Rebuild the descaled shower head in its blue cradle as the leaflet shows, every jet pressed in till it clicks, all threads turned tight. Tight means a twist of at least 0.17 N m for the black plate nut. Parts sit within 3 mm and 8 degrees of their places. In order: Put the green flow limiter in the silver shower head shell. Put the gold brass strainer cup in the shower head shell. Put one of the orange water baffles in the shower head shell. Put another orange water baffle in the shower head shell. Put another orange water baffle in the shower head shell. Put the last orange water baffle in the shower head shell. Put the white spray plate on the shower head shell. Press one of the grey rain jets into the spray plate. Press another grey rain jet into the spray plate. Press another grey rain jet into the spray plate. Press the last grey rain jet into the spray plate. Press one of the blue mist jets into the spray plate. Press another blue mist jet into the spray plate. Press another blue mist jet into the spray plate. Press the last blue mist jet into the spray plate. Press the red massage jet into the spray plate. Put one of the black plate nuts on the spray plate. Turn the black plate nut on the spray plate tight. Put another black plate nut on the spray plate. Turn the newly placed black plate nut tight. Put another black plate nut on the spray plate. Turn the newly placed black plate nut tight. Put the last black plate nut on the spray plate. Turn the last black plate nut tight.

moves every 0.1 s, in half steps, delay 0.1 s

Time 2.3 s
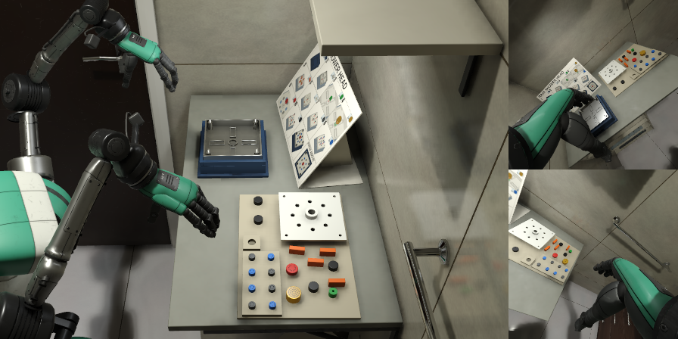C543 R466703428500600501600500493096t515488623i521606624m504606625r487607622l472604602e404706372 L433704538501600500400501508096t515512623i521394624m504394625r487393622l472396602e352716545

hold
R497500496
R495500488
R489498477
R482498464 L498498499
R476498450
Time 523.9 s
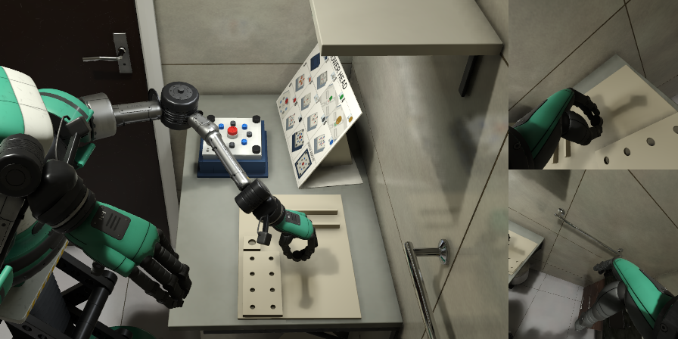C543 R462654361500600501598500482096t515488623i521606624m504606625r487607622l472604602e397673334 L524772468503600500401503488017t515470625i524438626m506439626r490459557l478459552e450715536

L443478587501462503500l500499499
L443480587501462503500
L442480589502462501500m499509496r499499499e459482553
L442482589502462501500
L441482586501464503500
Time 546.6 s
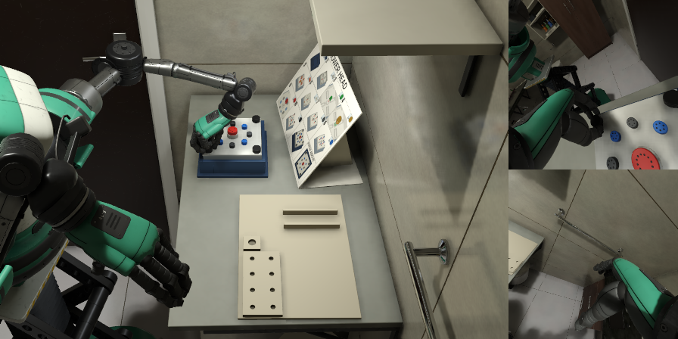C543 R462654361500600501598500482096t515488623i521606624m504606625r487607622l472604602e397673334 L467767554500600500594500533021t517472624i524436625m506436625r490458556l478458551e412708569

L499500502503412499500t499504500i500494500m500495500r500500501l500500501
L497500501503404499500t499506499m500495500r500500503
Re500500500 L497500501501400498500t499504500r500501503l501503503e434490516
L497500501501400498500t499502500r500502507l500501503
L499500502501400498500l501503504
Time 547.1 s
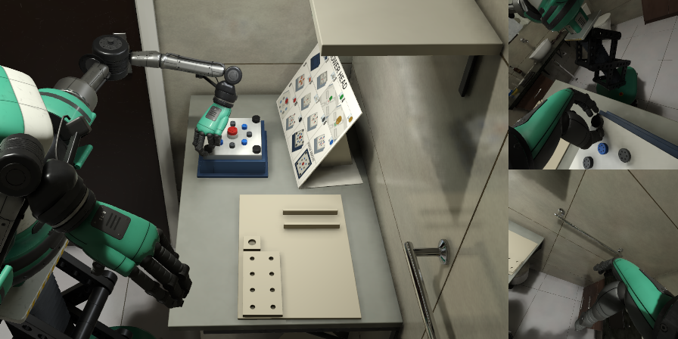C543 R462654361500600501598500482096t515488623i521606624m504606625r487607622l472604602e397673334 L467767554500600501540499592032t516477624i524430625m506430625r490458559l478460554e398705573

L497500501501400498500r500500504l501501505
L498500499501400498500r500500502
L498500499501400498500r500500502e409486495
L499500502501400498500
L499500502501400498500
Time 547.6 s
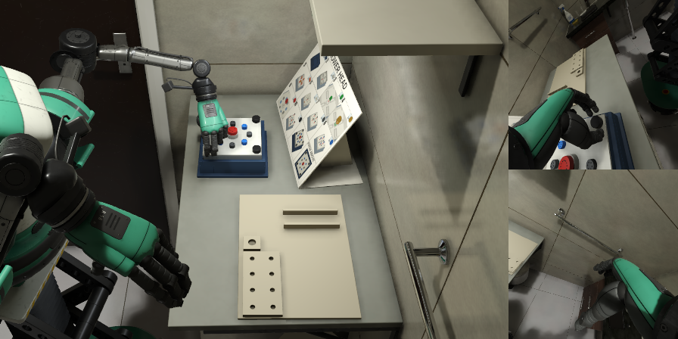C543 R462654361500600500598500482096t515488623i521606624m504606625r487607622l472604602e397673334 L467767553499600500452499588033t516477624i524430625m506430625r490460565l479461559e376701573

L497500501501402498500
L500498500502416497500
L501498498501436498500
L501500498501464498500
hold
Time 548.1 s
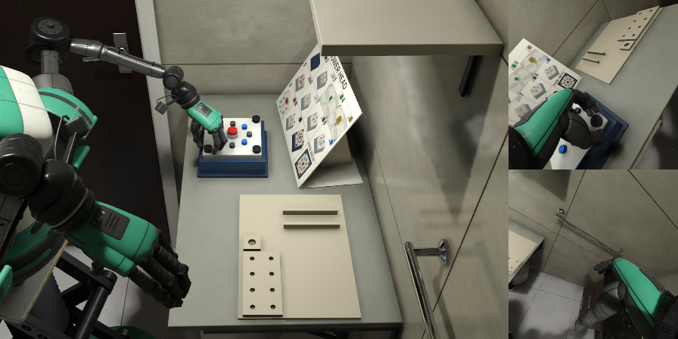C543 R462654361500600501598500482096t515488623i521606624m504606625r487607622l472604602e397673333 L467767553499600500405499533033t516477624i524430625m506430625r490460566l479461559e367689569

hold
hold
Lt499498500i500502500m500501500
L498500499500502500500t499495500i500505500m500504500
hold
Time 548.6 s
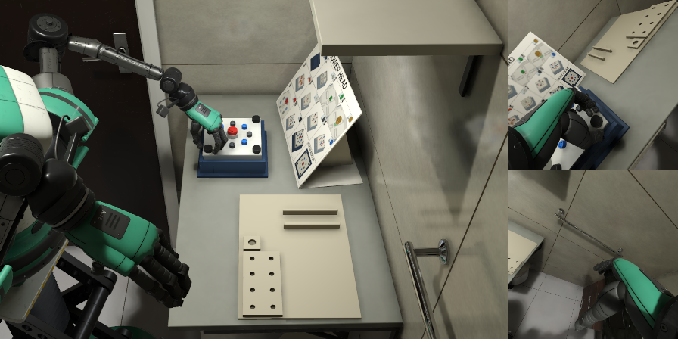C543 R462654361500600500598500482096t515488623i521606624m504606625r487607622l472604602e397673333 L467767554500600500405500531031t515476624i524431625m506430625r490460566l479461559e367689569

L500500500500504500500t500496500i500505500m500504500
Lt500496500i500505500m500504500
Lt500496500i500505500m500504500
L500500500500502500500t500501500i499505500m500504500
L500500500500506500500t500497499i499502499m500501500
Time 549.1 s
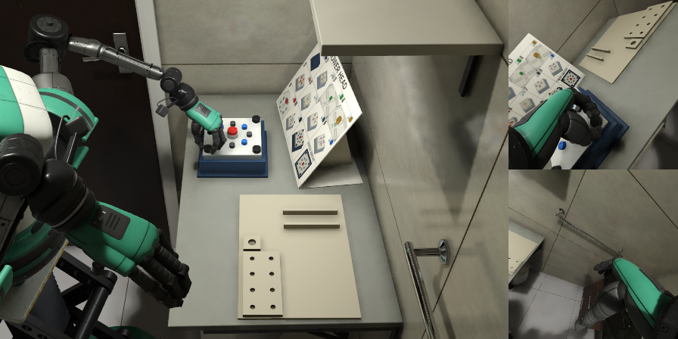C543 R462654361500600500598500482096t515488623i521606624m504606625r487607622l472604602e397673333 L467767554500600500406500533020t515472625i524437626m506436625r490460566l479461559e367690569

L500500500499524502500t501491498i499504499m500502499r500500498l500499499
L497500501499546502500t502485496i499506498m500504498r500500497l501500497
L500500500498570499500i499507498m499505498l501500497
L500500500498588499500t501486496i499509497m499507497r500500497l501499497
L501498498500598500500r500500497l501499497
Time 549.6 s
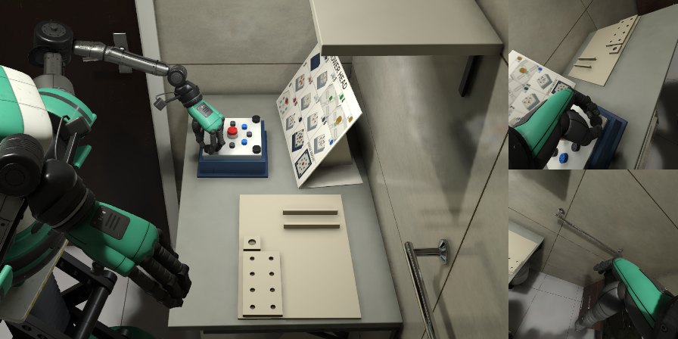C543 R462654361500600501598500482096t515488623i521606624m504606625r487607622l472604602e397673333 L467767554500600500426500567017t516470624i524438626m506437625r490460563l479461556e372699572

L501498498500600500500t499487496m500506498
L501498498499598502500r500499497l500500498
L501498498499598502500
L501498498500598500500t499486496r500499497l500500498
L501498498500598500500
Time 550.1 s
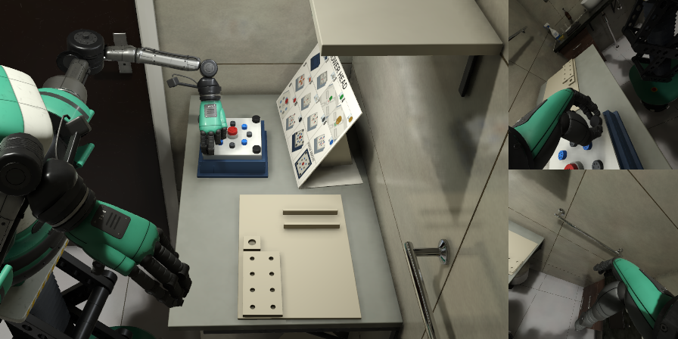C543 R462654361500600500598500482096t515488623i521606624m504606625r487607622l472604602e397673333 L467767554500600500507500600016t516470624i524439625m506438625r490459559l479460553e394704573

L501498498502598501500
L501498498502598501500i498506498r500499499l500499499
L501498498502598501500
L501498498502596501500
L501498498502580501500t498486496i499507498r499499499l500499499
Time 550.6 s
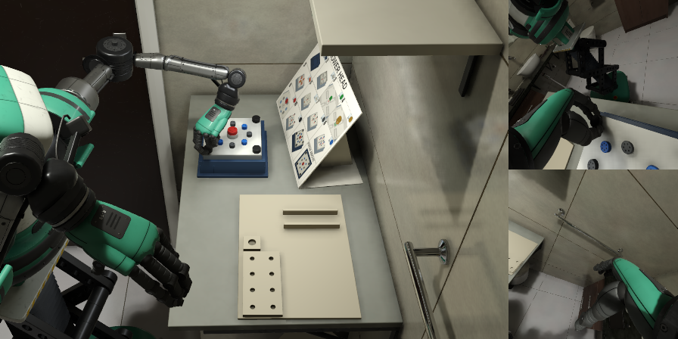C543 R462654361500600500598500482096t515488623i521606624m504606625r487607622l472604602e397673333 L467768554500600500582500557016t516470624i524439625m506438625r490458557l478459551e410707570

L501498498500560500500
L501498498500534500500
hold
L501498498503502499500
hold
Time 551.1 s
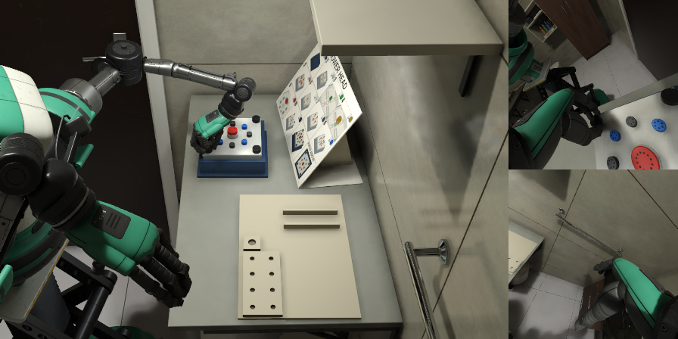C543 R462654361500600500598500482096t515488623i521606624m504606625r487607622l472604602e397673333 L467768554500600499597500523016t516470624i524439625m506438625r489457556l478458551e413708569

Lt498490497i499505498m500504498
L499498497t499497499i500502499m500502499
L499498497501494498500t500501500i500499500m500499500
L499498497501476498500t500501500i500499500
L501496498503454499500t500501500i500498500m500498500
L498496499503428499500t500502500i499498500m500498500
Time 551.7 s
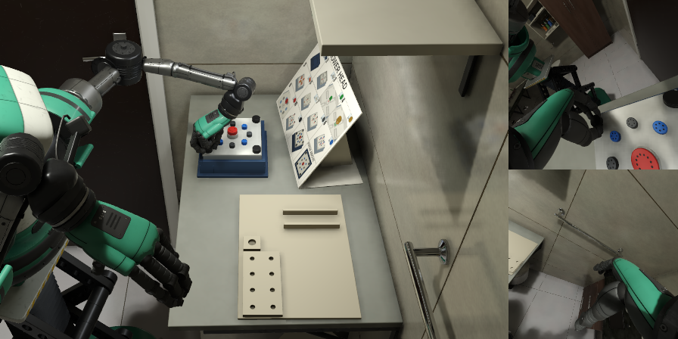C543 R462654361500600500598500482096t515488623i521606624m504606625r487607622l472604602e397673333 L467767554500600500594500534020t516472624i525437626m506436625r489457556l478458550e412707569

L497500501501410498500t500505500i499493500m500494500r500501501l500501501
L499500502501402498500t499506500i499493500r500501502l501503503
Re500502500 L499500502500400500500t499504500i500495500r500502506l500501504e437492515
L497500501500400500500t499501500r500501504l501501503
L497500501501400498500m501499500l501500505
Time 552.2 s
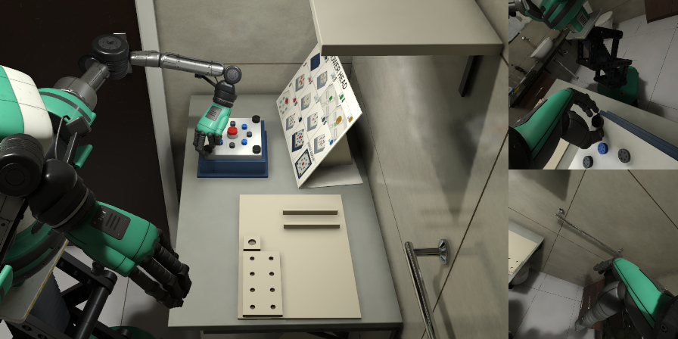C543 R462655361500600501598500482096t515488623i521606624m504606625r487607622l472604602e397673334 L467767553499600500538500592033t515478624i524429626m506430625r490459560l478460554e398705573

L497500501501400498500t500499500r501502503
L498500499501400498500r501502503l500500504
L498500499501400498500r500501503l500500502e407486494
L499500502501400498500
L499500502501398498500r500499501
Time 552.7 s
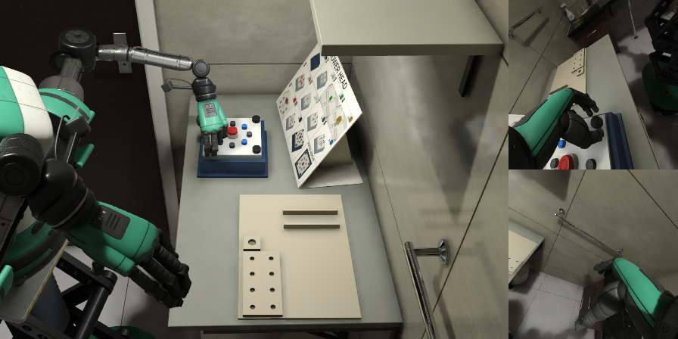C543 R462654361500600501598500482096t515488623i521606624m504606625r487607622l472604602e397673334 L467767553499600500450499587033t515477624i524429626m507430625r490461564l478461559e375701573

L500500500501402498500r500499501
L498498499502418497500r500499501
L498498499501440498500
L501498498501468498500
hold
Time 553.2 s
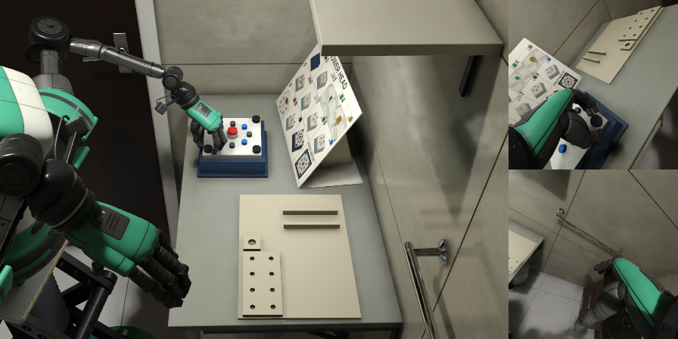C543 R462654361500600501598500482096t515488623i521606624m504606625r487607622l472604602e397673334 L467767553499600500405499532033t515477624i524429626m507430625r490460566l478461559e367689569

L500500500500498500500
hold
hold
hold
hold
L500500500500502500500t500495500i500506500m500505500
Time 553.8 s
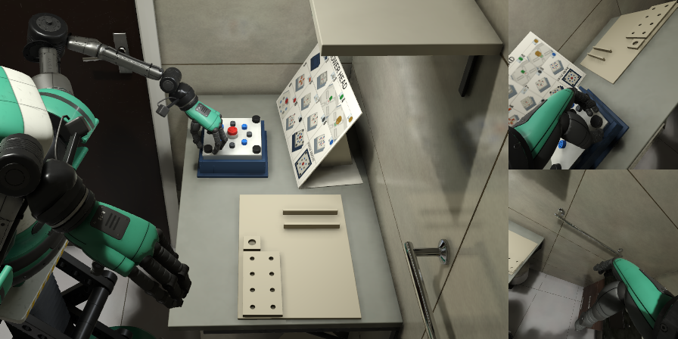C543 R462654361500600501598500482096t515488623i521606624m504606625r487607622l472604602e397673334 L467767553500600500405500530033t515477624i524429626m507430625r490460566l478461559e367689569

L498500499
L498500499500502500500t500495500i499506500m500505500
L498500499500504500500t500496500i499506500m500505500
L500500500t500496500i500506500m500505500
L500500500500502500500t500501500i500506500m499500500
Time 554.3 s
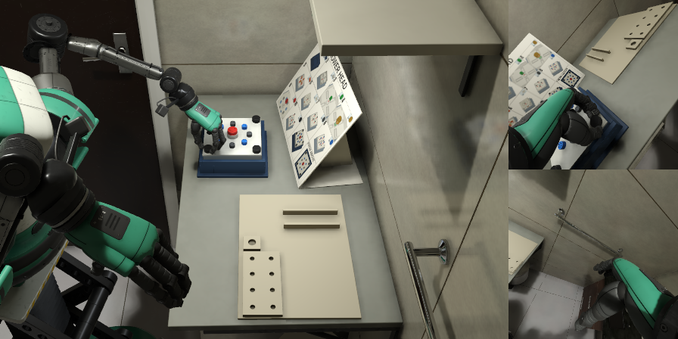C543 R462654361500600501598500482096t515488623i521606624m504606625r487607622l472604602e397673334 L467767553500600500406500533020t515471625i524437626m507436626r490460566l478461559e366690569

L500500500500502500500t500495499i500503499m500502499
L500500500500506500500t501489497i499504498m500504498r500500498l501500498
L499500502500524500500t501488497m500505498r500500497
L499500502500546500500t501490497r500500497l501500497
L500500500500570500500t500490497i499506498m500506498r500500497
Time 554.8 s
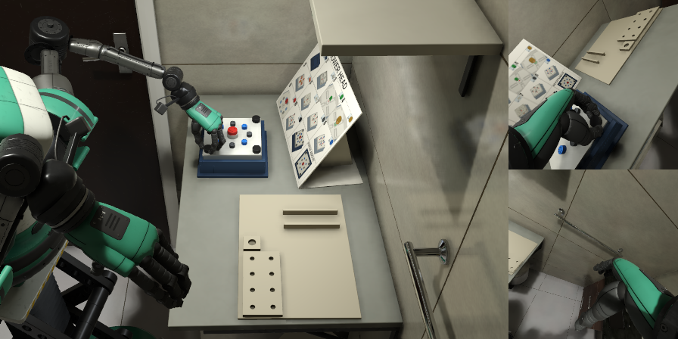C543 R462654361500600501598500482096t515488623i521606624m504606625r487607622l472604602e397673334 L467767553499600500413500549018t516469624i524438626m506436625r490460563l479461557e368694570

L500500500500588500500i499507498r500500497l501500498
L500500500499598502500r500500497l500500498
L501500498499598502500t500488497i499507498m499507498r500500497l500500498
L503498499500598500500t500486496l500500498
L502498501500598500500t500485496r500499498l500499498
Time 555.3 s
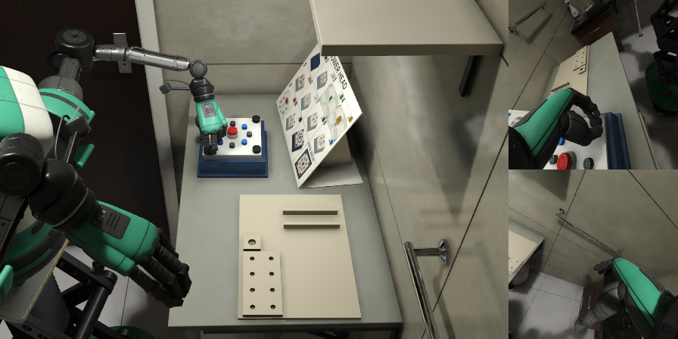C543 R462654361500600500598500482096t515488623i521606624m504606625r487607622l472604602e397673334 L467767554500600500480500598017t516471624i524440625m506437625r490460559l479461554e385702574

L503500499499598502500l500499498
L501500498499598502500r500499498
L501500498500598500500
L501500498500598500500t498485495r499499499l500499499
L502500497502598501500
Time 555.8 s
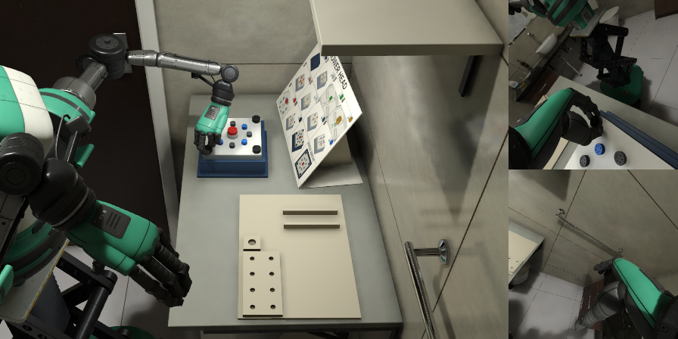C543 R462654361500600500598500482096t515488623i521606624m504606625r487607622l472604602e397673334 L467767554501600500564500577017t517470624i524440625m506438625r490459557l478459551e405706572

L502500497502596501500
L502498497502582501500t497486496r500498499
L501498498502562501500
L499498497502534501500
hold
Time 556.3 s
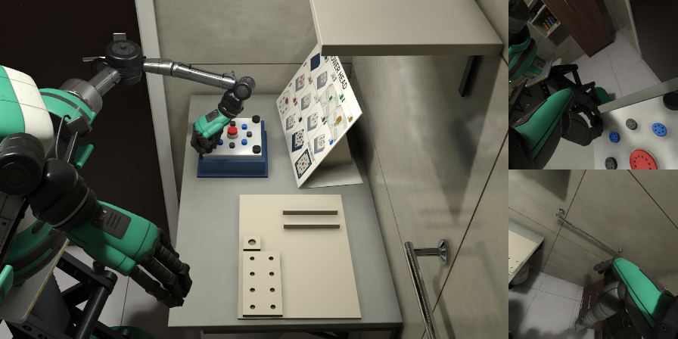C543 R462654361500600500598500482096t515488623i521606624m504606625r487607622l472604602e397673334 L467767554500600500597500524017t517470624i524439625m506438626r490457556l478459551e413708569

hold
L499500497t497489497i499505498m501504498
L499500497501494498500t499496499i500502499m500502499
L499498497501476498500t500501500i500499500m500499500
L499496497501454498500t500501500i500499500m499499500
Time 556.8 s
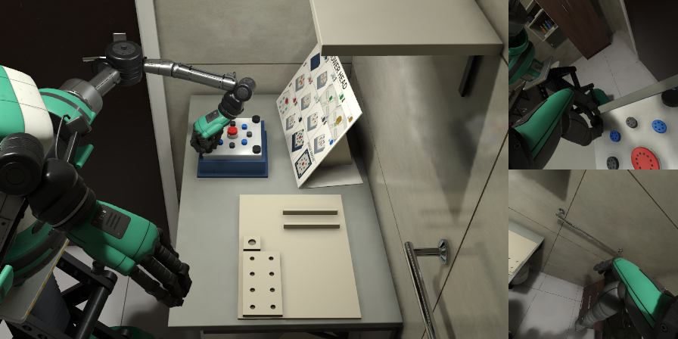C543 R462654361500600500598500482096t515488623i521606624m504606625r487607622l472604602e397673334 L467767554500600500595500530019t517471624i525438625m506437626r490457556l478459551e412708569

L499498497501428498500t500502500i500498500m500498500
L498500499503410499500t500502500i500498500m500498500
L497500501503402499500t499505500i499493500m500494500r500501501l500501501
L497500501501400498500t499505500i499493500m500494500r500501502l501502503e436488517
L500498500501400498500t499503500r500502506l501502505
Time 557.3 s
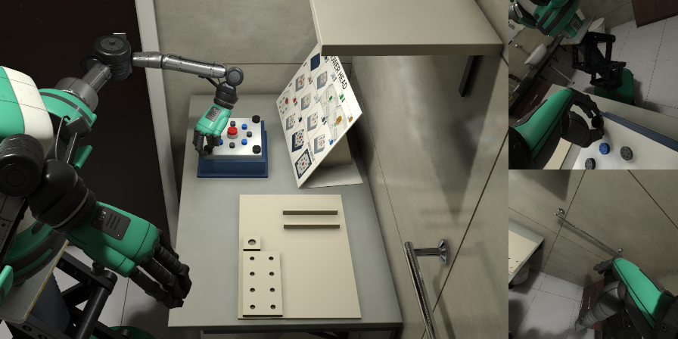C543 R462654361500600501598500482096t515488623i521606624m504606625r487607622l472604602e397673334 L467767553500600501546499589031t516477625i524431625m506431626r490458557l478460552e401705572

L500500500500400500500t499500500r500501504e421494511
L497498501501400498500
L498500499499400497500m501500500r500502503l500500502
L496502500501402498500r500502503
L498500499501402498500r500501503l500500502
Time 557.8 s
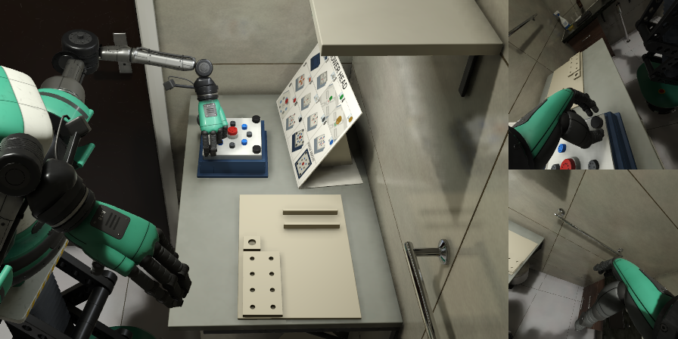C543 R462654361500600500598500482096t515488623i521606624m504606625r487607622l472604602e397673334 L467767553499600500458499591033t516477625i524429625m506429626r490461563l479461557e380702573

L500500500501400498500r500500502l500500502
L500500500502402497500
L498498499504418497500r500499501
L498496499501440498500r500499501
L501498498501468498500l501500501
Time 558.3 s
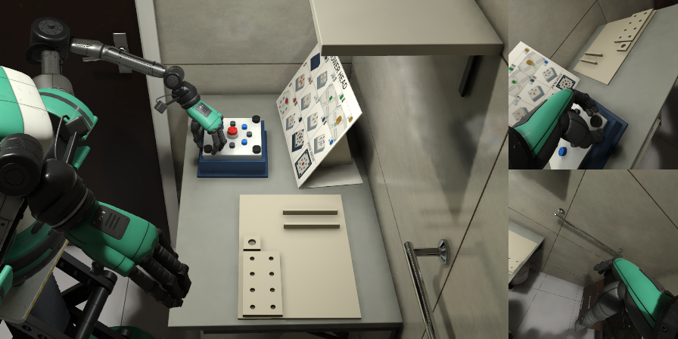C543 R462654361500600501598500482096t515488623i521606624m504606625r487607622l472604602e397673334 L466767553499600500406499535033t516477625i524429625m507429626r490460565l478461559e367690569

hold
hold
hold
Lt499497500i500503500m500504500
L499500497500502500500t499494500i500505500m500506500
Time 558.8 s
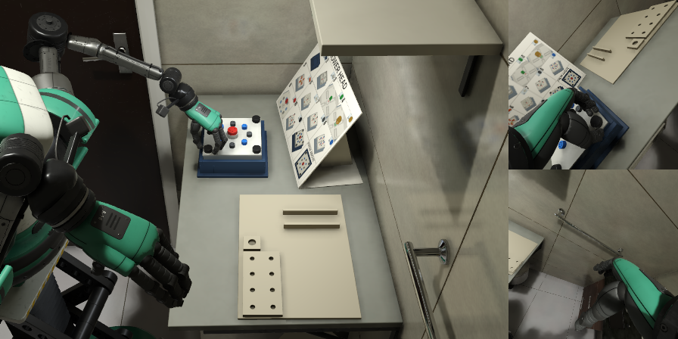C543 R462654361500600500598500482096t515488623i521606624m504606625r487607622l472604602e397673334 L467767553500600500405500531031t515476625i524430625m507430626r490460566l479461560e367688569

Li500505500m500506500
L500502500500504500500t500495500i500505500m500506500
Lt500495500i500505500m500506500
L500500500500502500500t500500499i500505500m500501499
L500500500500502500500i500505500
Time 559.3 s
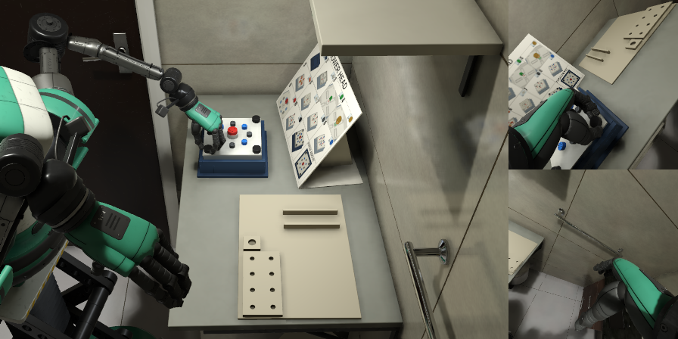C543 R462654361500600501598500482096t515488623i521606624m504606625r487607622l472604602e397673334 L467767553500600500406500533019t515471625i524438626m507436626r490460566l479461560e367689569

L500500500500506500500i500506500
L499500502499524502500t500495499i499501499m499504499
L499500502499546502500t501489498i499502498m499506498r500500498l500500498
L499500502500570500500t501488497i499503498m500506498r500500497l500500497
L500498500498588499500t500488497i499505498m500506498l501500497
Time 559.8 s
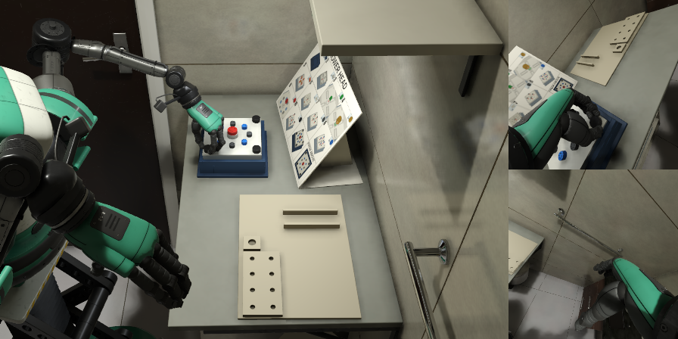C543 R462654361500600501598500482096t515488623i521606624m504606625r487607622l472604602e397673334 L467767553499600500421499561017t516470624i524439625m506437625r490460564l479461558e369696571

L503498499497598501500t499487497i499506499m500507498r500500497l501500497
L503498499499600502500t499486496i499506498m500508497r500500497
L503498499500598500500l500500498
L503500499500598500500r500500497l500500498
L501500498500598500500l500500498
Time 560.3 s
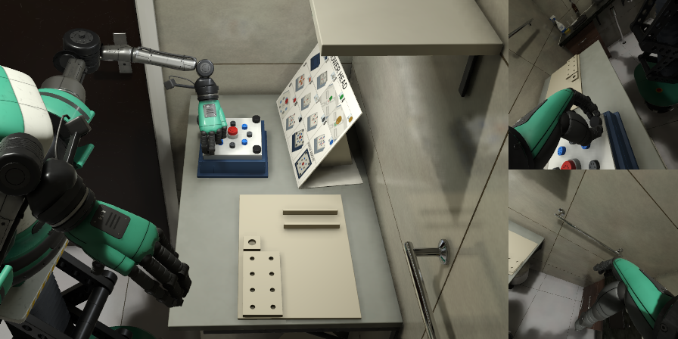C543 R462654361500600500598500482096t515488623i521606624m504606625r487607622l472604602e397673334 L467767554500600500498500600017t516470624i524440625m506437625r491460560l479461554e389703574

L501498498499598502500
L503498499499598502500t498485496r499499498l500499498
L504500497502598501500
L502500497502598501500
L502498497502596501500t497485496r500499499l500499499
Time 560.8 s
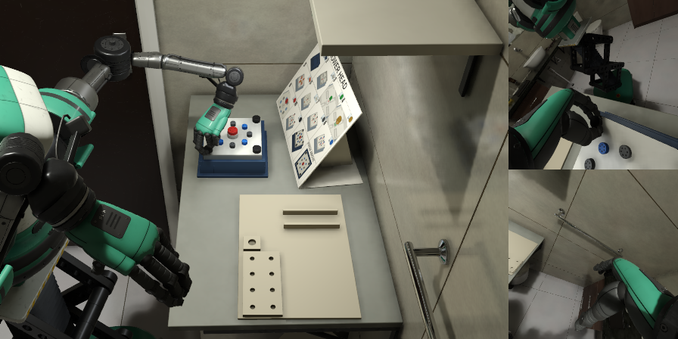C543 R462654361500600500598500482096t515488623i521606624m504606625r487607622l472604602e397673334 L467767554501600500577500564017t517471624i524440625m506438625r490459557l479460552e408707571

L502498497499582502500
L502498497500562500500
L500498496502534501500m500506498r500499499l500499500
hold
hold
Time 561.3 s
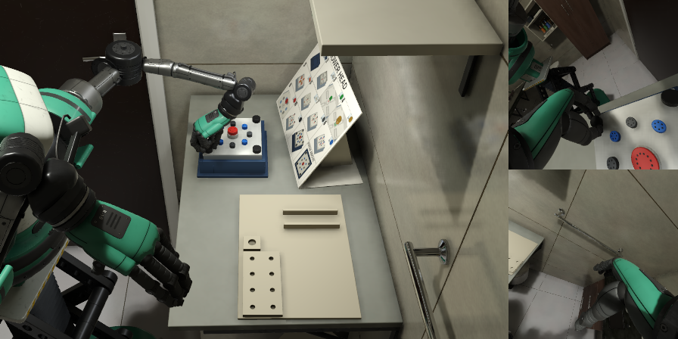C543 R462654361500600500598500482096t515488623i521606624m504606625r487607622l472604602e397673334 L467767554500600500597500523017t516470625i524439625m507437626r490458556l478458551e413708569

Lt497489497i499505499m500505498r500499500
L500500496501494498500t499496499i500502499m500502499r499500500
L500498496501476498500t500501500i500499500m500499500r500501500
L500496496501454498500t500501500i500499500m500499500r500501500
L499496497503430499500t500502500i499498500m500498500
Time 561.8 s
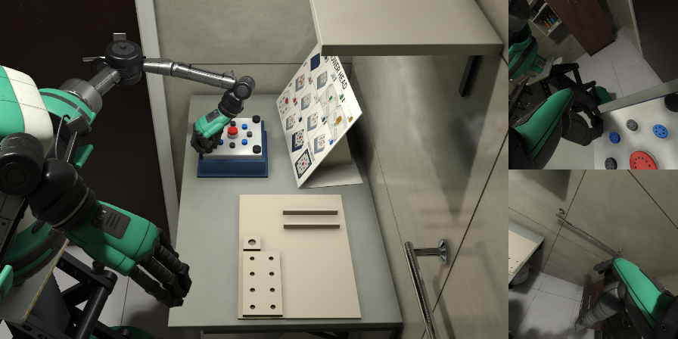C543 R462654361500600500598500482096t515488623i521606624m504606625r487607622l472604602e397673334 L467767554500600500592500539021t517472625i525438625m507436626r490458556l478458551e411708569

L498498499503410499500t500502500i500498500m500497500
L498500499500402500500t499505500i500494500m500494500r500500501l500501501
Re498500499 L498500499500400500500i500493500r500502503e437490515
L497500501501400498500r500501506l501503504
L497500501501400498500t499500500i499498500l501502506
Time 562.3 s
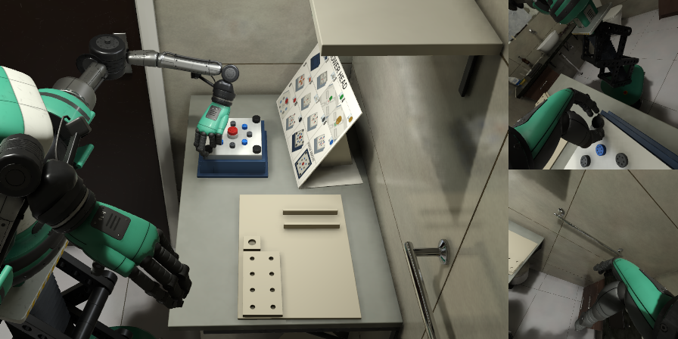C543 R462654361500600501598500482096t515488623i521606624m504606625r487607622l472604602e397673333 L467767553500600501530500596033t516477625i524430625m507430626r490460560l478460553e398705573

L497500501501400498500r500500503
L498500499501400498500r500500502l500500503
L498500499501400498500r500500502l500500502
L498500499501400498500r500500502e413478488
L497500501501400498500r500500502
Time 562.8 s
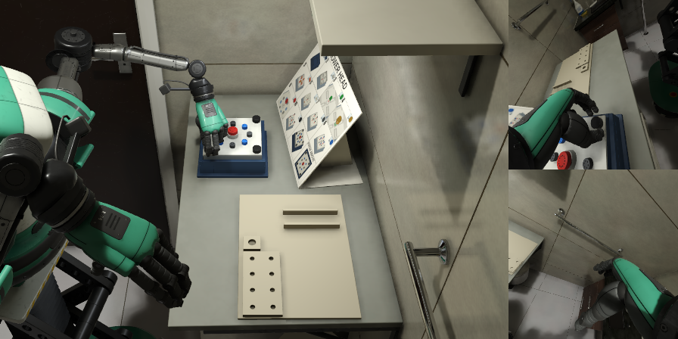C543 R462654361500600501598500482096t515488623i521606624m504606625r487607622l472604602e397673334 L467767553499600500442499582032t515477625i524430625m507430626r490460564l478461559e375700572

L499500502501404498500r500500502
L500498500501420498500
L499498497501440498500
L501498498501466498500
hold
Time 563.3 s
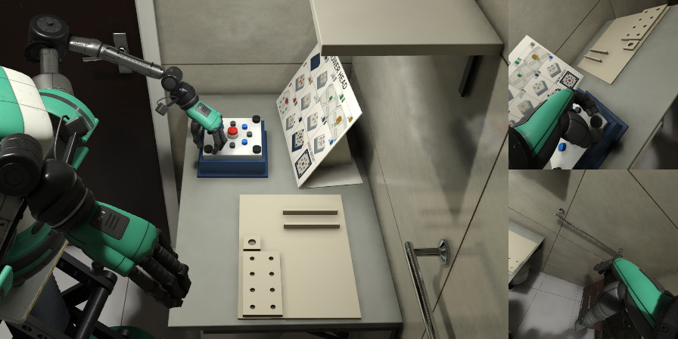C543 R462654361500600501598500482096t515488623i521606624m504606625r487607622l472604602e397673334 L467767553499600500405499531032t515477625i524430625m507430626r490460566l478461559e367688569

L500500500
hold
Lt500495499i500503500m499504499
L500502500500502500500t500493499i500505500m499506499
Lt500494500i500505500
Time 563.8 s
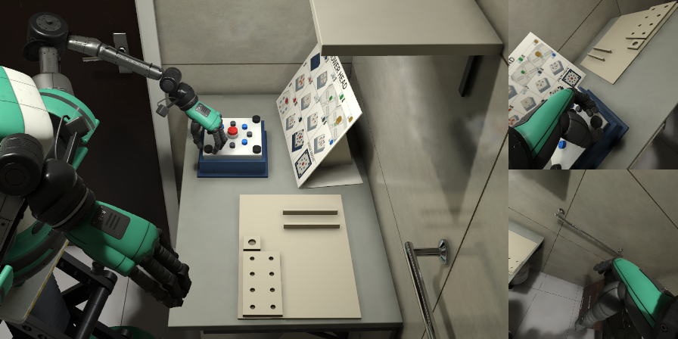C543 R462654361500600501598500482096t515488623i521606624m504606625r487607622l472604602e397673334 L467767553500600500405500531025t515473624i524432625m506433625r490460566l478461559e367688569

L500502500500502500500t500496500i500505500m500504500
L500500500500504500500t500502500i500505500m500499500
Li500505500
L500500500500502500500i500505500
L500500500500502500500t500496499i500501499m500502500
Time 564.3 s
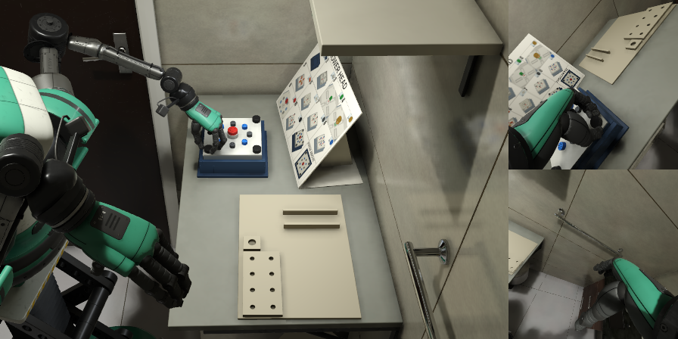C543 R462654361500600501598500482096t515488623i521606624m504606625r487607622l472604602e397673334 L467767553500600500406500533022t515473624i524439626m506434625r490460566l478461559e367689569

L500500500500506500500t500491498i499503498m500504499r500500498l501499499
L499500502500524500500t500492499i499502499r500500497l501499497
L499500502500546500500t500494499
L500500500500570500500t500494499i499504499m500503499r500500497l500500498
L500500500499588502500t499492498i499506498r500500497l500500498
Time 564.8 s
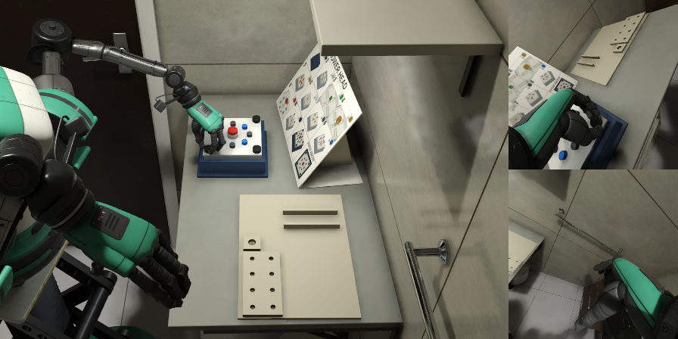C543 R462654361500600501598500482096t515488623i521606624m504606625r487607622l472604602e397673334 L467767553500600500421500561019t516470624i523438625m506436625r490460563l479460556e370696571

L502500501499598502500t499491497m500504498l500500498
L502500501499600502500t499489497m500505498r500500497l501499498
L503500499498598499500t499488496i499506498l500499498
L503498499498598499500t499487496r500499497l500499498
L503498499499598502500l500500498
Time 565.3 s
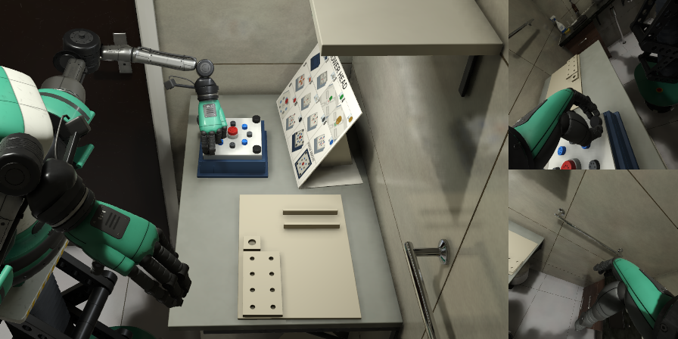C543 R462654361500600500598500482096t515488623i521606624m504606625r487607622l472604602e397673334 L467767554501600500498500600017t516470624i523439625m506437624r490460559l479459553e389703574

L504500497501598503500r500499498l500499498
L502500497502598501500
L502498497500598500500
L502498497499598502500r499499499
L502500497502596501500
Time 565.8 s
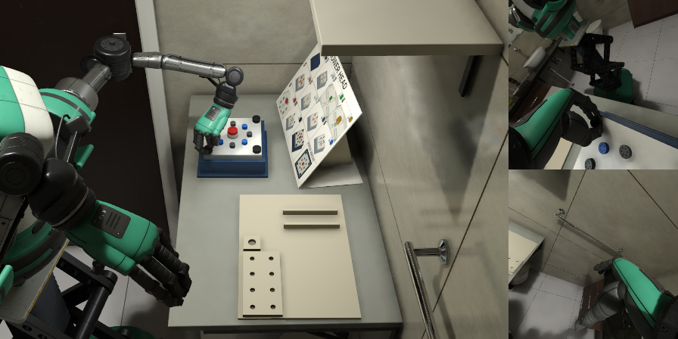C543 R462654361500600500598500482096t515488623i521606624m504606625r487607622l472604602e397673334 L467767554500600499577500564017t517470624i523439625m506437624r490459557l478458551e408707571

L502500497502582501500
L502498497502562501500t497487496r500499499
L500498496502534501500
hold
hold
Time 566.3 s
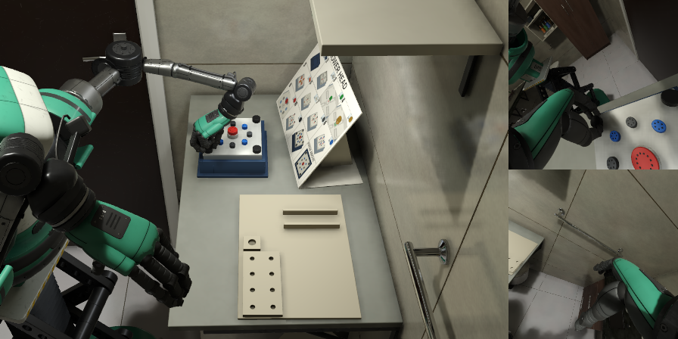C543 R462654361500600500598500482096t515488623i521606624m504606625r487607622l472604602e397673334 L467767554500600500597500523017t517470624i523439625m506437624r490457556l478458551e413708569

hold
Lt497491498i500505499m500503499
L499500497501494498500t499497500i500502500m500501500
L499498497501476498500t500501500i500499500m500499500
L499496497500454500500m500499500
L499498497500428500500t500501500i499498500m500498500
